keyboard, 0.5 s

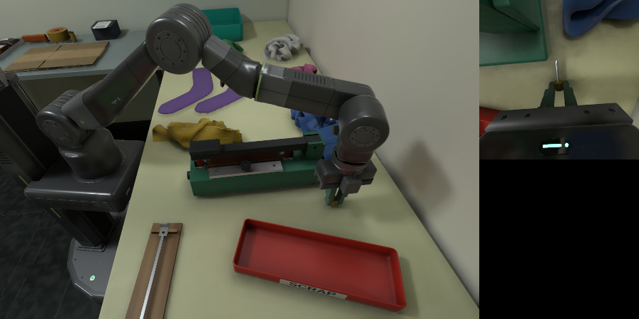R 207 510 366, 0 100 0, 99 0 10, 16. Base. Camera 529, -3 71 71, 100 4 0

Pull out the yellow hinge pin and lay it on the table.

> f3 z18
